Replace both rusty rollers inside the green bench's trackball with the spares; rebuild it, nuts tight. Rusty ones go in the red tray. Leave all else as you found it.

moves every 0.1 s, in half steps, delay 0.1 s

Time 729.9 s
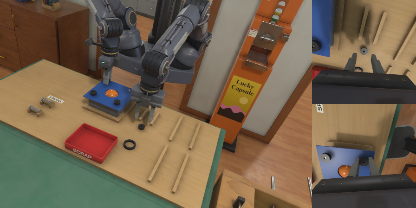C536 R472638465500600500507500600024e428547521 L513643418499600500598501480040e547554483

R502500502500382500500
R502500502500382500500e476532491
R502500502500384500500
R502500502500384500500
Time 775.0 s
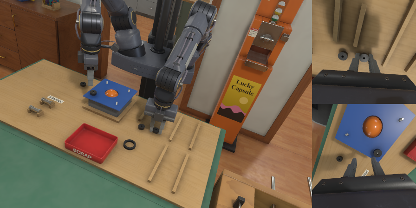C536 R457632450500600500515500401040e441540519 L526654415500600500598500480024e554557478

R513500479500598500500e527504477
R513500479500598500500e531504478
R513500479500598500500e531504478 L500498502
R513500479500594502500e529506479 L500494502
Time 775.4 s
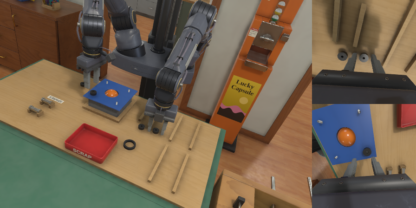C536 R460632444500600501444501417040e446540515 L527654415500600500598500480040e554557478

R509500484498574502500e525504483 L500476502
R506502490498550500500 L502456502
R504500496500526500500 L500444502
L500448502
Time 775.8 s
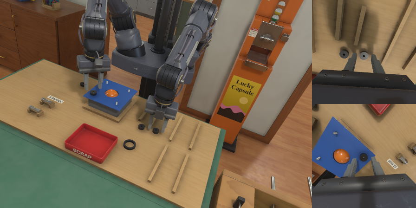C536 R462633440500600500408500460040e452541512 L527650415500600500598500480040e554555480

L502470502
L502490502
hold
hold
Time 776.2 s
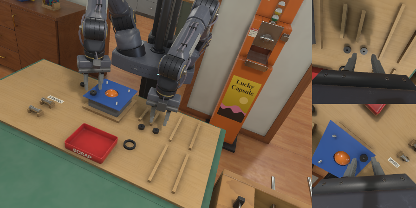C536 R462633440500600501407500463040e452541511 L526643415500600500598500480040e555552481

hold
hold
L500500502
R500498504
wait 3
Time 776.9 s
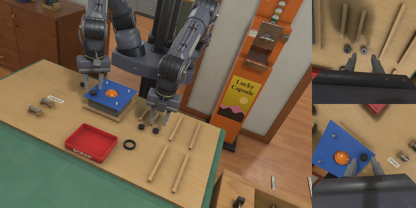C536 R462633441500600501407500463040e452541511 L526643415500600500598500480040e555552481

R502508502
R502518502498500500500
R502524502
R502522502
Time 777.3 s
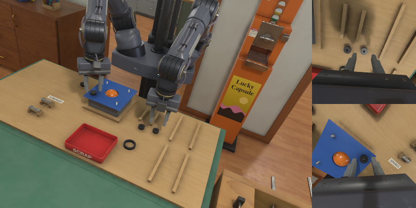C536 R462636441500600500407500463040e452541511 L526643415500600500598500480040e555552481

R500516502
R500510502
hold
hold
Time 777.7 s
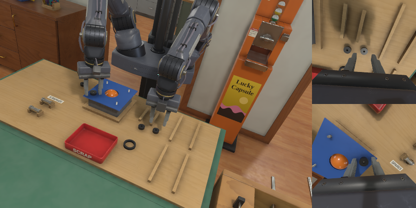C536 R462639441500600500407500463040e452543510 L526643415500600500598500480040e555552481

R502498502500500500460
hold
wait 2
R500498502
hold
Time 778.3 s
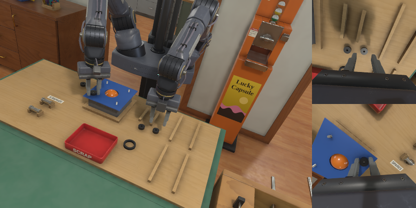C536 R462639441500600500407500463025e452543509 L526643415500600500598500480040e555552481

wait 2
R500498502500450500500
R500498502500402500500
R500498502500384500500e466518498
R500498502500386500500
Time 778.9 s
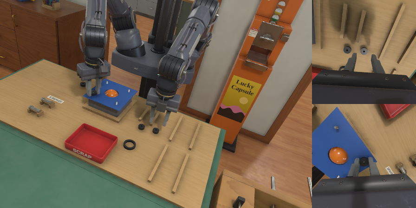C536 R462639441500600500427500432025e450544510 L526643415500600500598500480040e555552481

R500498502500382500500
R500498502500384500500
R500498502500384500500e470520497
R500498502500384500500
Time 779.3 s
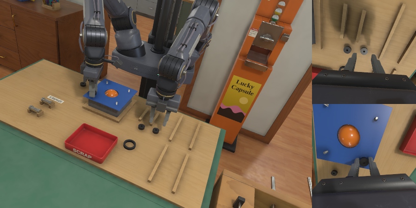C536 R462639441500600500507500400025e443547510 L526643415500600500598500480040e555552481

R500498502500384500500
R500498502500384500500
R500498502500386500500e476522497
R500498502500384500500
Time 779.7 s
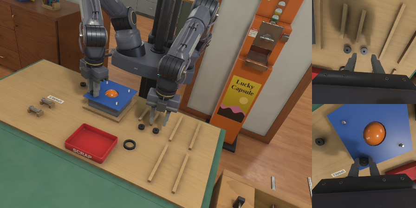C536 R462639441500600500581500442025e438550510 L526643415500600500598500480040e555552481

R500498502500382500500
R500498502498382500500
R500498502498382500500e476526497
R502498502500384500500
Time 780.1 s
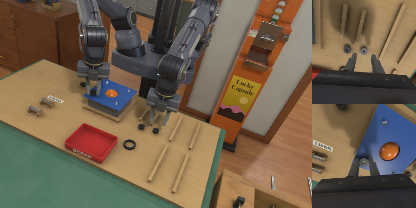C536 R462639441500600500597500526025e433554510 L526643415500600500598500480040e555552481

R502498502500384500500
R502498502500384500500
R502498502500382500500e480526495
R502498502498384500500
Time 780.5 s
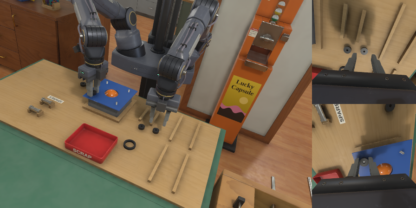C536 R462639441500600500541500591025e429559509 L526643415500600500598500480040e555552481

R502498502498382500500
R502498502498384500500e486526495
R502498502498384500500
R502498502498384500500
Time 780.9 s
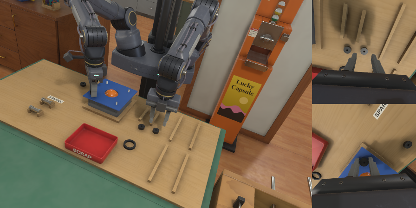C536 R462639441500600500455500589025e425564508 L526643415500600500598500480040e555552481

R502498502498384500500e488524495
R502498502498382500500
R502498502500384500500
R502500502500392500510e490524496
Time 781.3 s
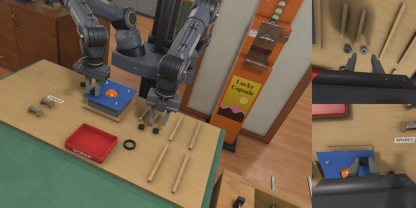C536 R462639441500600500403500522025e423568508 L526643415500600500598500480040e555552481

R502500502500432500508
hold
hold
hold
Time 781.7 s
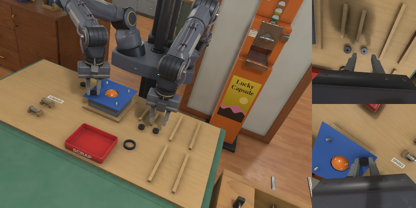C536 R462639441500600500405500470025e421571508 L526643415500600500598500480040e555552481

R500498502
R500498502500508500500
R502498502500548500500
R502498502500592500500
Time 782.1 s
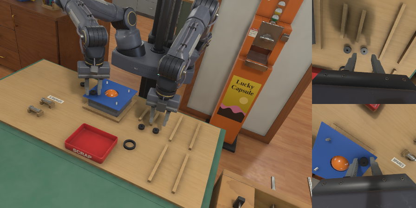C536 R462639441500600500404500473033e421571508 L526643415500600500598500480040e555552481

R502496502498614500500e510484501
R500498502498616500500
R500498502500618500500
R502496502500614500500e512484499
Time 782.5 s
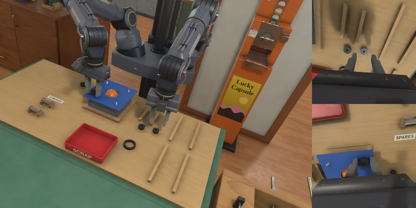C536 R462639441500600500413500549033e423567508 L526643415500600500598500480040e555552481

R502498500500614500500
R502498502500614500500
R502498502500616500500
R502498502500618500500e514484499
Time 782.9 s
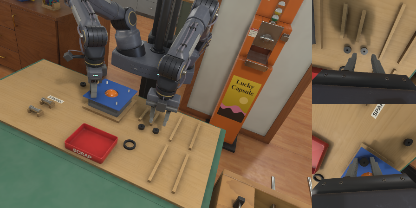C536 R462639441500600500481500598033e426562509 L526643415500600500598500480040e555552481

R502498502500616500500
R500498502500614500500
R502498502500614500500
R502498502500616500500e516486499
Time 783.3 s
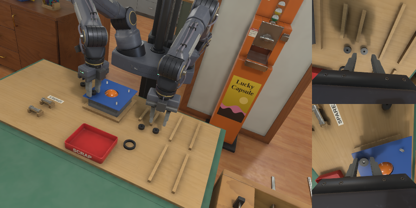C536 R462639441500600500565500576033e430558509 L526643415500600500598500480040e555552481

R500498502500616500500
R500498502500616500500
R502498502498616500500
R502498502498616500500e520486499
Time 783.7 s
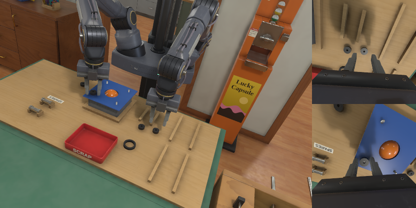C536 R462639441500600500600500499033e434553509 L526643415500600500598500480040e555552481

R500498502500616500500
R500498502500618498500
R502498502500616498500
R502498502500618500500e522488497
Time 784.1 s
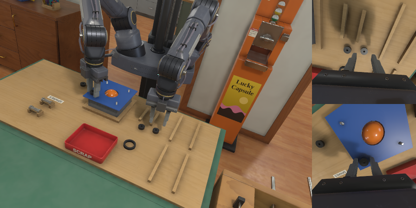C536 R462639441500600500563500422033e439549510 L526643415500600500598500480040e555552481

R502498502500614500500
R500498502500614500500
R500498502500616500500
R502498502500614500500
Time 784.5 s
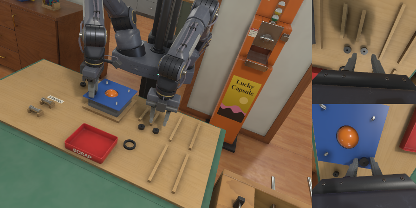C536 R462639441500600500478500402033e445546510 L526643415500600500598500480040e555552481

R502498502500616500500e524492495
R502498502500610500467
R500498502500568500500
R500498502500520500500
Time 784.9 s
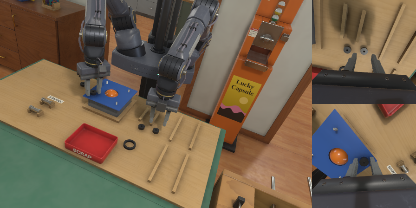C536 R462639441500600500412500453033e451543510 L526643415500600500598500480040e555552481

hold
hold
hold
hold
hold
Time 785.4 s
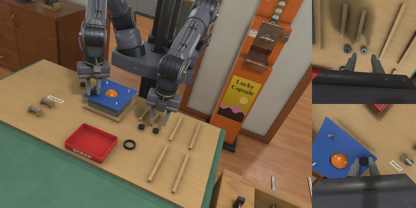C536 R462639441500600500408500461025e451543509 L526643415500600500598500480040e555552481

R502500502500452500500
R502498502500402500500
R502498502500386500500e470518498
R502498502498384500500
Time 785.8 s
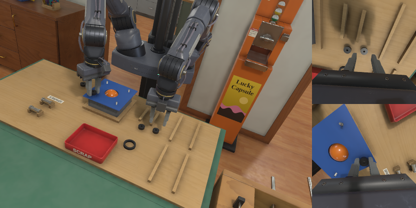C536 R462639441500600500436500423025e449544510 L526643415500600500598500480040e555552481

R502498502498384500500
R502498502500386500500
R502498502498382500500e472520497
R502498502498386500500
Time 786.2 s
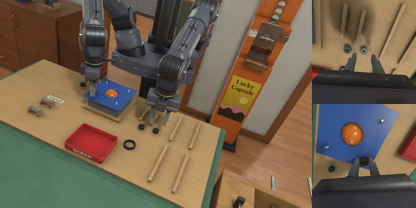C536 R462639441500600500519500402025e443547510 L526643415500600500598500480040e555552481

R500498502498384500500
R502498502498384500500
R502498502498384500500e472524497
R502498502500386500500
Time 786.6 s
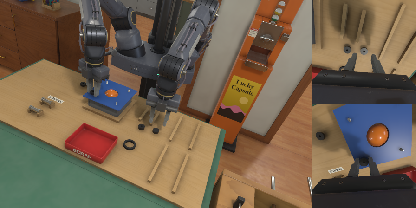C536 R462639441500600500588500452025e438550510 L526643415500600500598500480040e555552481

R500498502500384500500
R500498502500382500500
R500498502500384500500
R502498502500384500500e478526495
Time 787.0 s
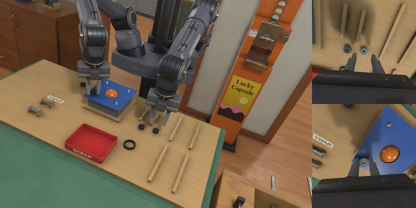C536 R462639441500600500593500537025e433554510 L526643415500600500598500480040e555552481

R502498502500384500500
R500498502500386500500
R500498502500384500500
R500498502500384500500e482528495
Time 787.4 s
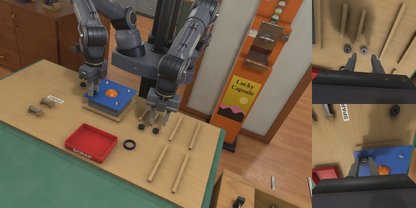C536 R462638441500600500531500595025e429559509 L526643415500600500598500480040e555552481

R502498502500384500500
R502498502500386500500
R502498502500382500500e486526493
R500498502500384500500
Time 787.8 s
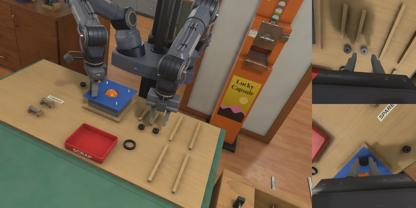C536 R462638441500600500446500584025e425564509 L526643415500600500598500480040e555552481

R500498502500382500500
R500498502500384500500e490524496
R500498502500384500500
R502498502500390500510
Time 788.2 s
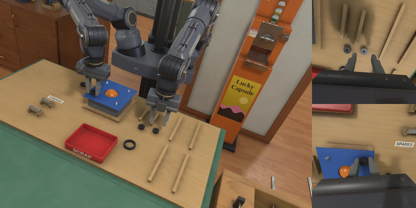C536 R462638441500600500401500511025e423569508 L526643415500600500598500480040e555552481

R502500502500434500508
R502500502500476500500
hold
hold
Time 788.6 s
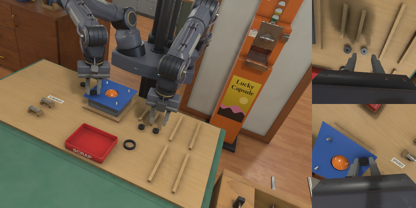C536 R462639441500600500405500470034e422571508 L526643415500600500598500480040e555552481

hold
R502496502498508500500e498508498
R500496502498550500500
R500498502500594500500
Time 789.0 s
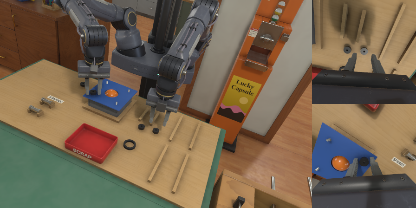C536 R462638441500600500403500478033e421571508 L526643415500600500598500480040e555552481

R502498500500610500500
R502500502500616500500e510486499
R502498502500618500500
R502498502500618500500
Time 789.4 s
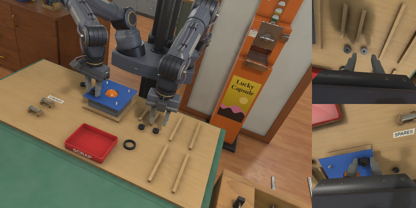C536 R462639441500600500418500558033e423567508 L526643415500600500598500480040e555552481

R500498502500614500500
R500498502500616500500e512486501
R502498502500614500500
R502498502500618500500
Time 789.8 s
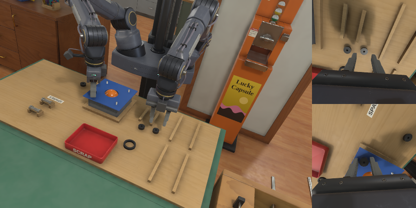C536 R462639441500600500493500600033e426562509 L526643415500600500598500480040e555552481

R502498502500616500500
R502498502500616500500e514486499
R500498500500616500500
R500498502500616500500
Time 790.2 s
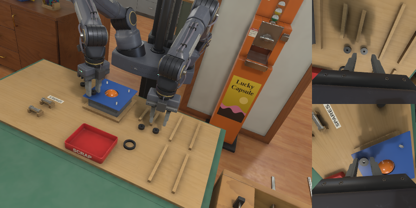C536 R462638441500600500572500569033e430558509 L526643415500600500598500480040e555552481

R502498502500616500500
R502498502500616500500e518484499
R500498502500616500500
R500498502498616500500
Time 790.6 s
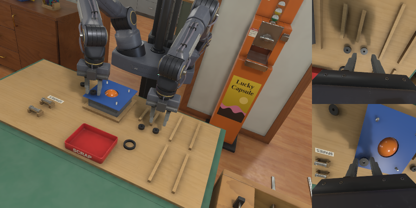C536 R462639441500600500599500488033e434553509 L526643415500600500598500480040e555552481

R502498502500614500500e520486499
R502498502500618500500
R502500502500616500500
R502498502500614500500
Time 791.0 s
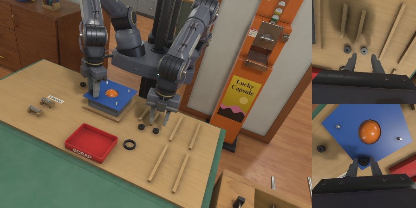C536 R462639441500600500553500415033e439549510 L526643415500600500598500480040e555552481

R500498502500614500500e520490499
R500498502498616500500
R502498502500614500500
R502498502500614500500
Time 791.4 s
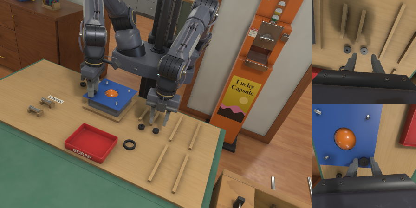C536 R462639441500600500469500405033e444546510 L526643415500600500598500480040e555552481

R502498502500616500500e524492497
R500498502500606500467
R500498502500564500500
R502498502498522500500
